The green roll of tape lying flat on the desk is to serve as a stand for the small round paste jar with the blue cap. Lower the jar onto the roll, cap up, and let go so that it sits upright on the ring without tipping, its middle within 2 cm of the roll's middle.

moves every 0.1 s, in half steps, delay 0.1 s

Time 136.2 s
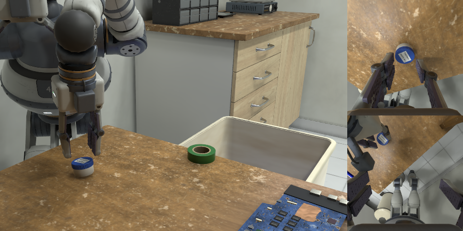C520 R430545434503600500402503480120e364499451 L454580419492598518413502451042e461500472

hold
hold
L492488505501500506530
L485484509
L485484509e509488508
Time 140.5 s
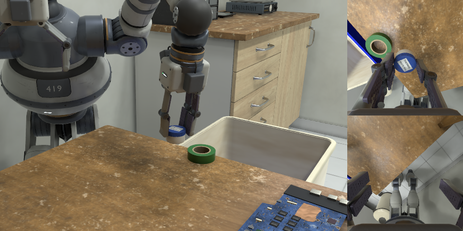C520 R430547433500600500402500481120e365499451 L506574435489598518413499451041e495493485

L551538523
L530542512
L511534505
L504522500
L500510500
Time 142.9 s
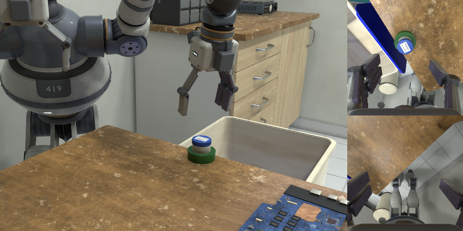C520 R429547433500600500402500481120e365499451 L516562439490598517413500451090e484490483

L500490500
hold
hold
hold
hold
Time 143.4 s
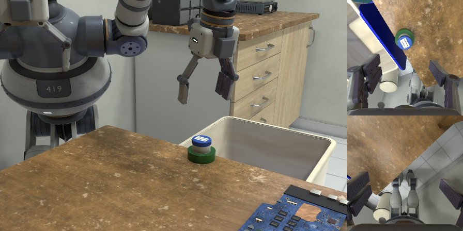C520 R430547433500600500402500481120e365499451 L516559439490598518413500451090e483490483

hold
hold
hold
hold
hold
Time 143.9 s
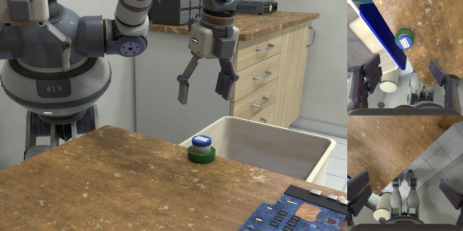C520 R430547433500600500402500481120e365499451 L516560439490598518413500451090e484490483

done
